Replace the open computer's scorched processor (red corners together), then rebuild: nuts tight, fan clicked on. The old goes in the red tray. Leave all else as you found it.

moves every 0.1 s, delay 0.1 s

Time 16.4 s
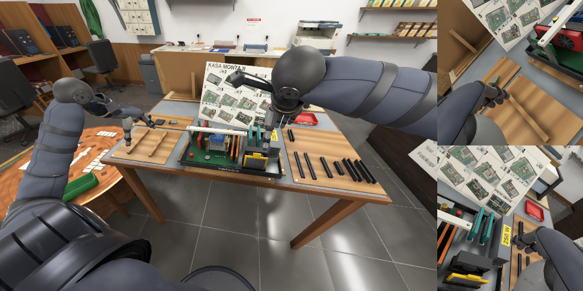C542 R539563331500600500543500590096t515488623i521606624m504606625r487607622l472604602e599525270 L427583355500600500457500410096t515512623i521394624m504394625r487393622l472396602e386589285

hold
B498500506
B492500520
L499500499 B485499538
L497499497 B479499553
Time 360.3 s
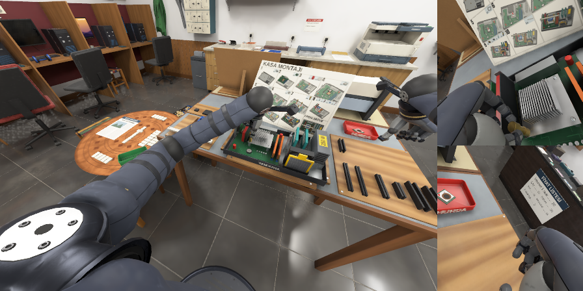C542 R654582345500600500599500515025t517519606i516575608m506544574r490540566l479539560e614540262 L535590366497600503483503402003t517466624i516440626m507455570r490458562l479460556e462580331

Lt497487496i503514494
Li504515494
Lt498486496
Lt499485496i504515495
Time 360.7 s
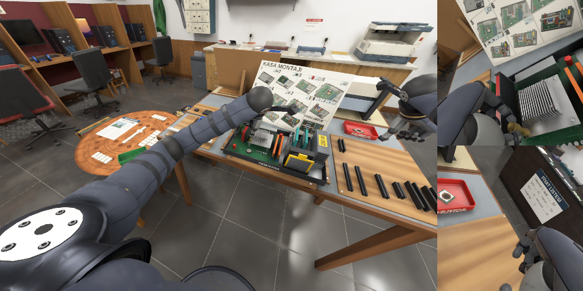C542 R654582345500600500599500515025t517519606i516575608m506544574r490540566l479539560e614540262 L535590366497600503483503402003t514466624i517441625m507455570r490458562l479460556e462580331

hold
Lt501484497i501515495
Lt502485497i499515495
Lt496499500i503501500
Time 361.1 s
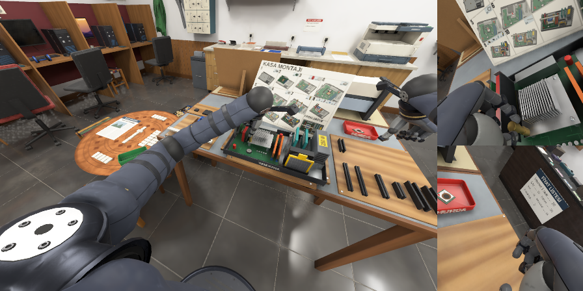C542 R654582345500600500599500515025t517519606i516575608m506544574r490540566l479539560e614540262 L535590366497600503483503402000t509464624i523444625m507455570r490458562l479460556e462580331

Lt495502500i504498500
Lt496503500i503496500
Lt501505500i499495500
Lt507506500i493494500
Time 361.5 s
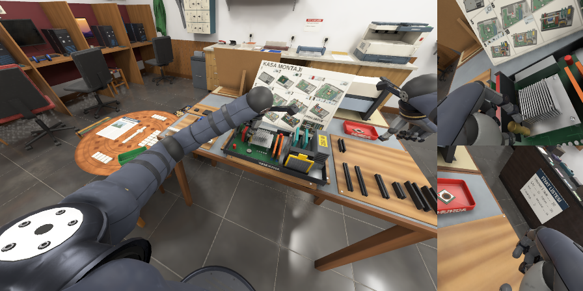C542 R654582345500600500599500515025t517519606i516575608m506544574r490540566l479539560e614540262 L535590366497600503483503402001t503465624i528443625m507455570r490458562l479460556e462580331

Lt512506500i488494500
Lt511503500i490497500
Lt507497499i494503499
Lt503490498i499511498
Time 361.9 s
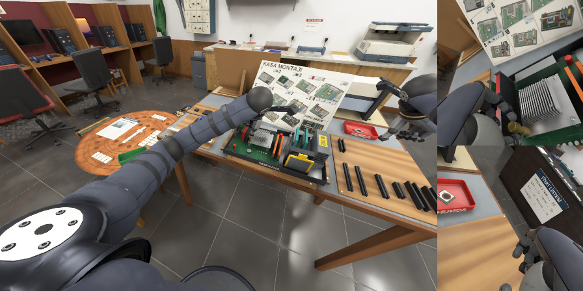C542 R654582345500600500599500515025t517519606i516575608m506544574r490540566l479539560e614540262 L535590366497600503483503402009t514470624i517437625m507455570r490458562l479460556e462580331

Lt501485496i502515496
Lt498487497i503515496
hold
hold
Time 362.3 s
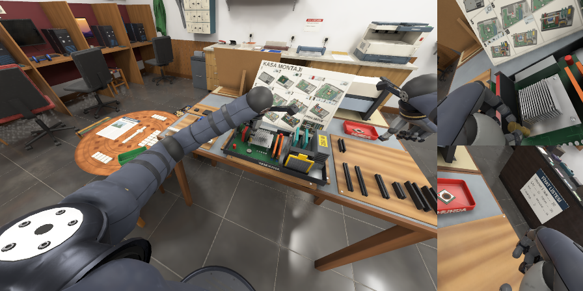C542 R654582345500600500599500515025t517519606i516575608m506544574r490540566l479539560e614540262 L535590366497600503483503402003t516466624i516441625m507455570r490458562l479460556e462580331

Lt498487496i503514495
Lt498486496i503515495
Lt499485496
Lt500485497i502515495
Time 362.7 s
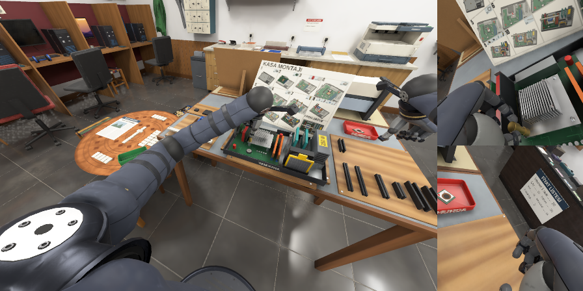C542 R654582345500600500599500515025t517519606i516575608m506544574r490540566l479539560e614540262 L535590366497600503483503402002t513466624i519441626m507455570r490458562l479460556e462580331

Lt501484497i501515495
hold
Lt497498500i502501500
Lt496501500i503498500
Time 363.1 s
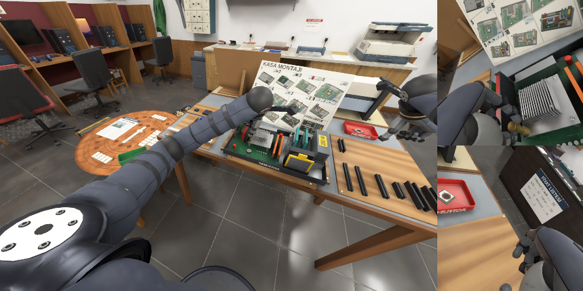C542 R654582345500600500599500515025t517519606i516575608m506544574r490540566l479539560e614540262 L535589366497600503483503402000t507463624i525445625m507455570r490458562l479460556e462580331

Lt496502500i504497500
Lt499504500i501496500
Lt505506500i496494500
Lt511507500i490494500
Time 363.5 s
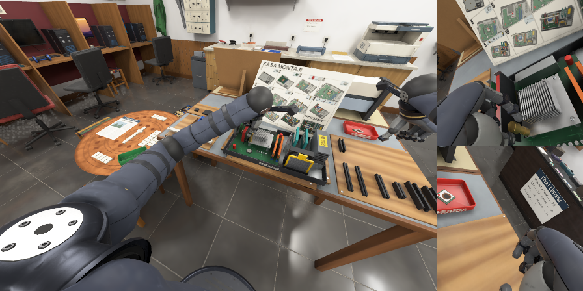C542 R654582345500600500599500515025t517519606i516575608m506544574r490540566l479539560e614540262 L535590366497600503483503402001t503465624i528443625m507455570r490458562l479460556e462580331

Lt512505499i488496500
Lt509500499i492501500
Lt504492498i497508498
Lt501486497i501514497
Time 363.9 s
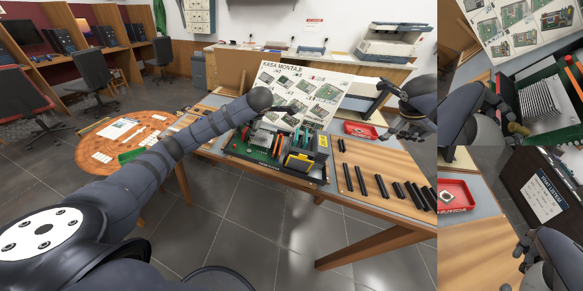C542 R654582345500600500599500515025t517519606i516575608m506544574r490540566l479539560e614540262 L535590366497600503483503402009t516471624i516437625m507455570r490458562l479460556e462580331

Lt500485497i502515496
Lt497488497
Li503514495
Lt497487496i503515495
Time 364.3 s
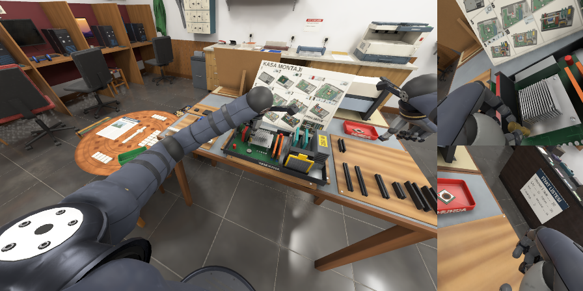C542 R654582345500600500599500515025t517519606i516575608m506544574r490540566l479539560e614540262 L535590366497600503483503402003t516466624i516440626m507455570r490458562l479460556e462580331

Li504515495
Lt498486496
Lt499485497i503515495
Li502515495
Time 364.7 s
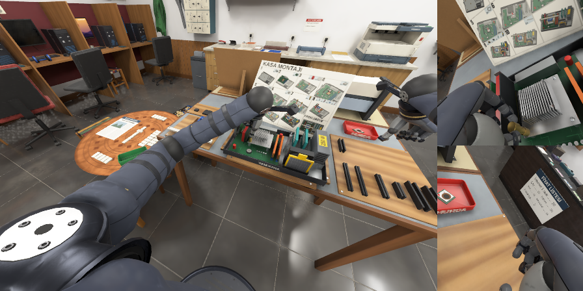C542 R654582345500600500599500515025t517519606i516575608m506544574r490540566l479539560e614540262 L535590366497600503483503402002t512466624i519441626m507455570r490458562l479460556e462580331

Lt501484497i501515495
hold
Lt495499500i503501500
Lt494502500i505498500
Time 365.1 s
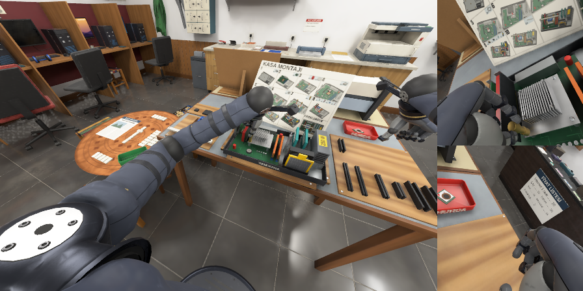C542 R654582345500600500599500515025t517519606i516575608m506544574r490540566l479539560e614540262 L535589366497600503483503402000t508463625i524444626m507455570r490458562l479460556e462580331

Lt496503500i503497500
Lt502505499i498495499
Lt509507500i492494500
Lt513506500i489495500
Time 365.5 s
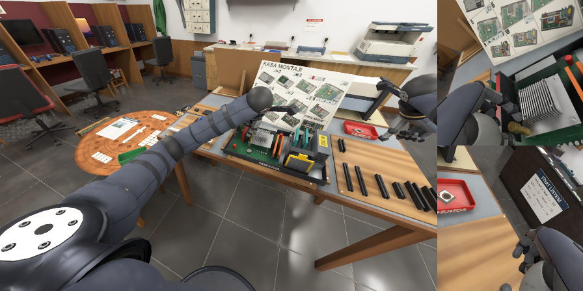C542 R654582345500600500599500515025t517519606i516575608m506544574r490540566l479539560e614540262 L535590366497600503483502402002t503466625i527442625m507455570r490458562l479460556e462580331

Lt511503499i491498500
Lt506495499i496504499
Lt502488497i500512497
Lt501485497i502515497
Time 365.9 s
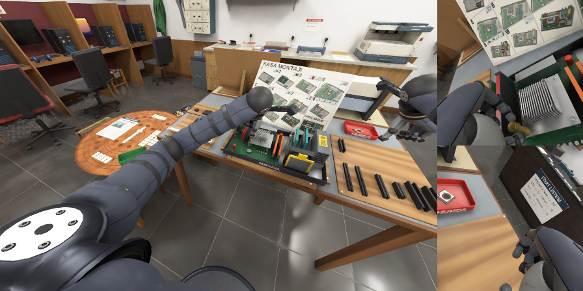C542 R654582345500600500599500515025t517519606i516575608m506544574r490540566l479539560e614540262 L535590366497600503483503402008t516470624i516438625m507455570r490458562l479460556e462580331

Lt497488497i502515496
Lt497488497
Lt497487496i503514495
Li504515495
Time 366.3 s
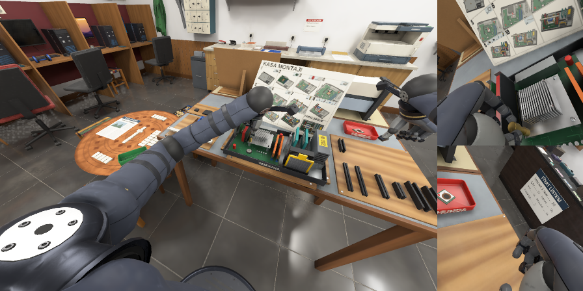C542 R654582345500600500599500515025t517519606i516575608m506544574r490540566l479539560e614540262 L535590366497600503483503402003t515466624i516441626m507455570r490458562l479460556e462580331

Lt498486496
Lt499485497i503515495
Lt500485497i501515495
Lt501484497i501515495
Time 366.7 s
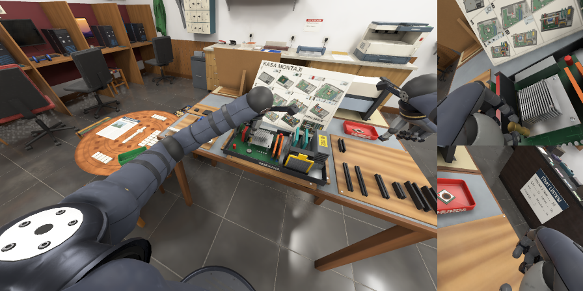C542 R654582345500600500599500515025t517519606i516575608m506544574r490540566l479539560e614540262 L535590366497600503483503402001t511465624i521442626m507455570r490458562l479460556e462580331

hold
Lt496498499i503502499
Lt495501500i503498500
Lt496503500i504497500
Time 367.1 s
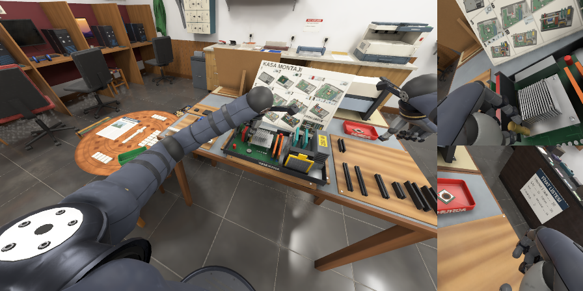C542 R654582345500600500599500515025t517519606i516575608m506544574r490540566l479539560e614540262 L535589366497600503483503402000t506463624i525446625m507455570r490458562l479460556e462580331

Lt500504500i500495500
Lt506506500i494494500
Lt512506500i489494500
Lt512505500i489496500
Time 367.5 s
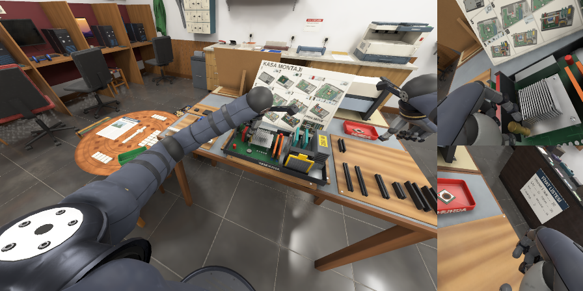C542 R654582345500600500599500515025t517519606i516575608m506544574r490540566l479539560e614540262 L535590366497600503483503402004t505467624i526441625m507455570r490458562l479460556e462580331

Lt508499499i494502499
Lt504491498i499509498
Lt501485497i501515497
Lt498486497i502515497
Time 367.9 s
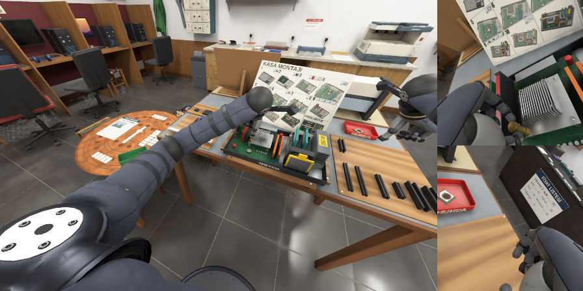C542 R654582345500600500599500515025t517519606i516575608m506544574r490540566l479539560e614540262 L535590366497600503483503402006t517468624i516439625m507455570r490458562l479460556e462580331

Li502514496
Lt498488496i503514495
Lt498487496
Lt498486496i504515495
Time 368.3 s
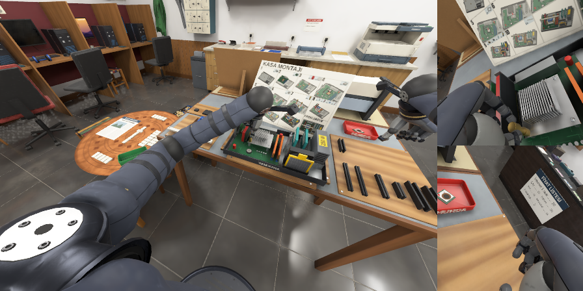C542 R654582345500600500599500515025t517519606i516575608m506544574r490540566l479539560e614540262 L535589366497600503483503402003t515466624i516441626m507455570r490458562l479460556e462580331

Lt498485496
Lt498485496i503515495
Lt499484497i501515495
Li500515495
